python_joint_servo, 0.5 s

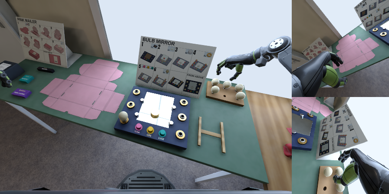R joints 75 55 -70 53 107 -66 -51, 592 -422 169, 0 1 -100, 74 67 0, 52, tips 15 14 124, 23 80 125, 7 80 125, -10 41 65, -21 39 60. L joints 86 105 -68 110 100 -69 -4, 361 483 310, 1 -1 -100, -98 19 -1, 45, tips 15 -16 125, 24 -77 125, 6 -77 125, -10 -40 66, -22 -39 59. Torso joints 429. Base. Head 0 52. Camera 98 0 611, 62 0 -79, 0 -100 0
right.servo_j([1.316, 0.959, -1.227, 0.927, 1.870, -1.155, -0.896])
right.gripper.move(0.052)
right.move_thumb(0.015, 0.014, 0.124)
right.move_index(0.023, 0.080, 0.125)
right.move_middle(0.007, 0.080, 0.125)
right.move_ring(-0.010, 0.041, 0.065)
right.move_little(-0.021, 0.039, 0.060)
left.servo_j([1.501, 1.829, -1.188, 1.921, 1.752, -1.205, -0.077])
left.gripper.move(0.045)
left.move_thumb(0.015, -0.016, 0.125)
left.move_index(0.024, -0.077, 0.125)
left.move_middle(0.006, -0.077, 0.125)
left.move_ring(-0.010, -0.040, 0.066)
left.move_little(-0.022, -0.039, 0.059)
torso.move(0.429)
base.move(0.000, 0.000, 0.000)
head.move(0.000, 0.902)

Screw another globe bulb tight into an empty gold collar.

right.servo_j([1.208, 0.906, -1.258, 0.827, 1.937, -1.045, -1.020])
right.gripper.move(0.051)
right.move_thumb(0.014, 0.013, 0.124)
right.move_middle(0.006, 0.080, 0.125)
right.move_ring(-0.010, 0.041, 0.066)
right.move_little(-0.021, 0.040, 0.059)
left.servo_j([1.501, 1.831, -1.189, 1.922, 1.753, -1.204, -0.078])
left.move_thumb(0.015, -0.017, 0.124)
left.move_middle(0.006, -0.076, 0.125)
left.move_ring(-0.010, -0.041, 0.065)
left.move_little(-0.021, -0.039, 0.059)
